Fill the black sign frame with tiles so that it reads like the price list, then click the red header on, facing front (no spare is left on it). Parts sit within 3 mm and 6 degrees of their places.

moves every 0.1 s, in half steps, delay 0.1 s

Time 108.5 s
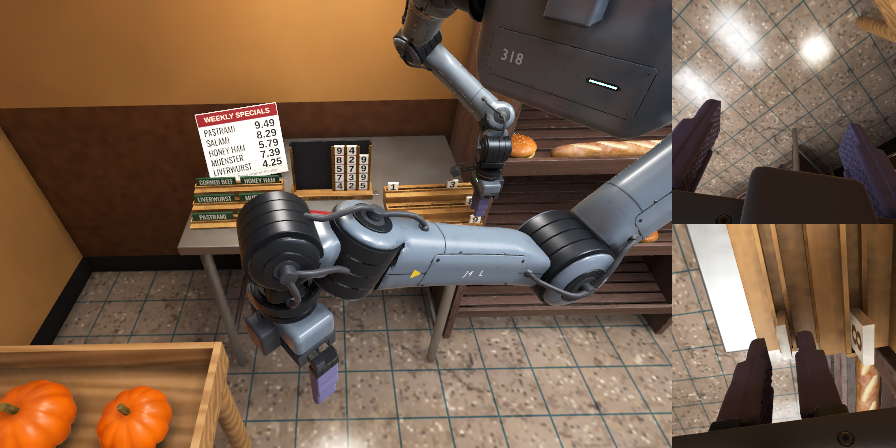C543 R603703477500600500495500600022e551590512 L487622312500600500435500576094e569598334

R500514500
R500526500
R500528500
R500522500
R500512500
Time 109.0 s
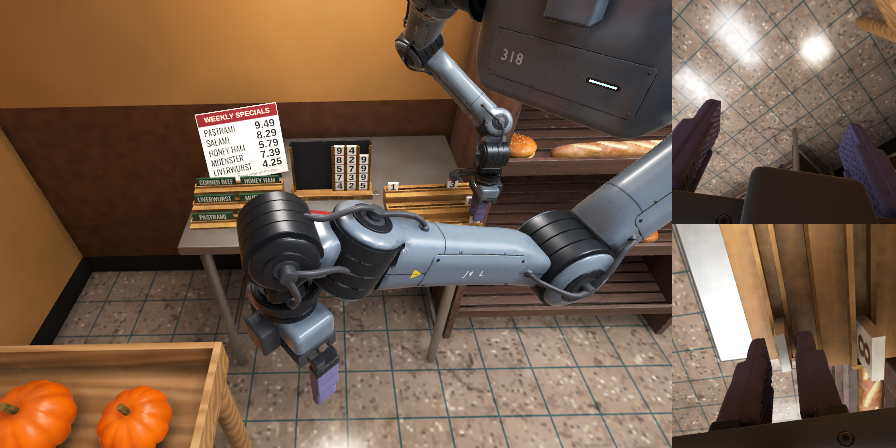C543 R603708477500600500495500600022e552592510 L487622312500600500435500576094e569598334

hold
hold
R500500500500500500478
R500500500
hold
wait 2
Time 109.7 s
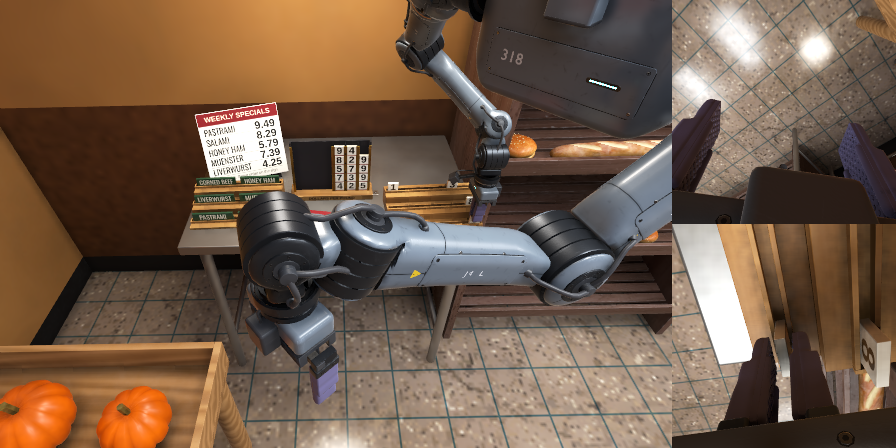C543 R603709477500600500495500600008e552592510 L487622312500600500435500576094e569598334

hold
R500494500
R500470500
R497446502
R477434513
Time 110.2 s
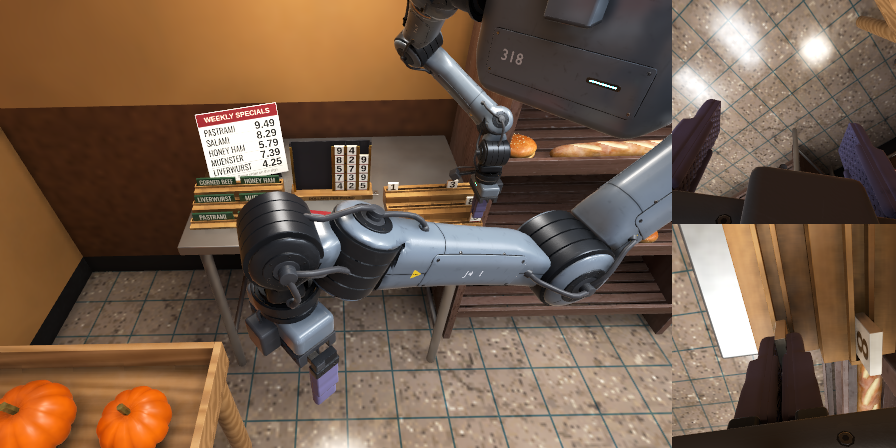C543 R603704477500600500495500600007e551591511 L487622312500600500435500576094e569598334

R456430521
R436436530500502500500
R426446537
R421450537
R421452537
